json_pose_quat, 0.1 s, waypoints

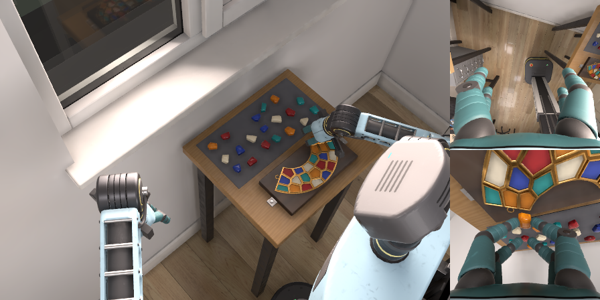R 350 -406 68, 36 -20 -91, 49 87 1, 15, tips 18 -15 131, 19 16 131, -19 12 130, -19 -12 130. L 456 219 390, 0 0 -100, 0 -100 0, 112, tips 19 66 131, 19 -66 131, -19 -66 131, -19 66 131. Base. Camera 131 406 1366, 27 -41 -87, -81 -58 2
{"right": {"position": [0.350, -0.406, 0.068], "rotation": [0.204, 0.249, 0.946, -0.050], "gripper": 0.015, "thumb": [0.018, -0.015, 0.131], "index": [0.019, 0.016, 0.131], "middle": [-0.019, 0.012, 0.130], "ring": [-0.019, -0.012, 0.130]}, "left": {"position": [0.456, 0.219, 0.390], "rotation": [0.000, 1.000, 0.000, -0.002], "gripper": 0.112, "thumb": [0.019, 0.066, 0.131], "index": [0.019, -0.066, 0.131], "middle": [-0.019, -0.066, 0.131], "ring": [-0.019, 0.066, 0.131]}, "base": [0.000, 0.000, 0.000]}

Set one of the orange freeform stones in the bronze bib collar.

{"right": {"position": [0.319, -0.418, 0.062], "rotation": [0.197, 0.309, 0.928, -0.067], "gripper": 0.001, "thumb": [0.018, -0.012, 0.130], "index": [0.019, 0.011, 0.129], "middle": [-0.019, 0.011, 0.129], "ring": [-0.019, -0.011, 0.129]}, "left": {"position": [0.456, 0.220, 0.390], "rotation": [0.001, 1.000, 0.001, -0.001]}, "base": [0.000, 0.000, 0.001]}
